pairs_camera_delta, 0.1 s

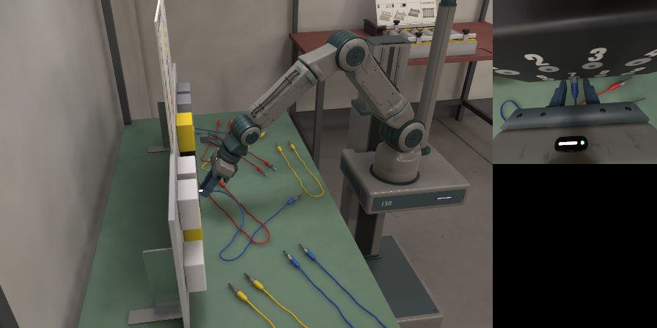R -123 75 1299, -54 76 36, -15 -51 85, 32. Base. Camera 821, -2 -85 -52

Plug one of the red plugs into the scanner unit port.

position x=+13 y=-15 z=-1 rotation rx=+0.0 ry=+1.3 rz=+0.8 | base forward=+0 left=+0 turn_left=+0.0
